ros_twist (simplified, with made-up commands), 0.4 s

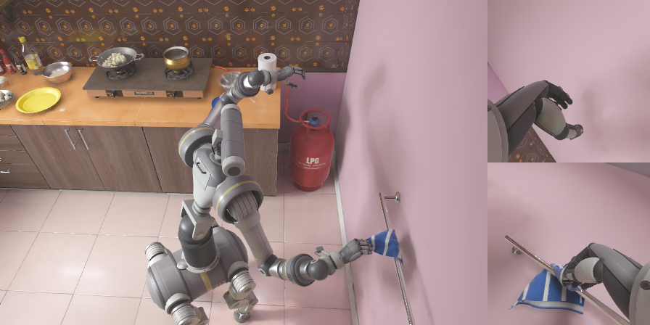R 504 -560 235, 92 -16 -36, 36 -4 93, 0, tips 15 39 105, 19 46 107, 3 36 105, -10 38 103, -23 40 92. L 676 131 488, 72 -20 -67, -65 18 -74, 40, tips 13 -13 104, 18 -66 105, 3 -66 105, -11 -66 102, -23 -68 92. Camera -198 -991 1421, 32 62 -71, 87 -49 -4

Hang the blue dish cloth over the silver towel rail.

right_twist: {linear: {x: 0.043, y: -0.026, z: -0.104}, angular: {x: -0.12, y: -0.02, z: -0.11}}
right_gripper: {position: 0.000}
right_thumb: {thumb_x: 0.000, thumb_y: 0.000, thumb_z: 0.000}
right_index: {index_x: 0.000, index_y: 0.000, index_z: 0.000}
right_middle: {middle_x: 0.000, middle_y: 0.000, middle_z: 0.000}
right_ring: {ring_x: 0.000, ring_y: 0.000, ring_z: 0.000}
right_little: {little_x: 0.000, little_y: 0.000, little_z: 0.000}
left_twist: {linear: {x: 0.000, y: 0.000, z: 0.000}, angular: {x: 0.00, y: 0.00, z: 0.00}}
left_gripper: {position: 0.040}
left_thumb: {thumb_x: 0.000, thumb_y: 0.000, thumb_z: 0.000}
left_index: {index_x: 0.000, index_y: 0.000, index_z: 0.000}
left_middle: {middle_x: 0.000, middle_y: 0.000, middle_z: 0.000}
left_ring: {ring_x: 0.000, ring_y: 0.000, ring_z: 0.000}
left_little: {little_x: 0.000, little_y: 0.000, little_z: 0.000}
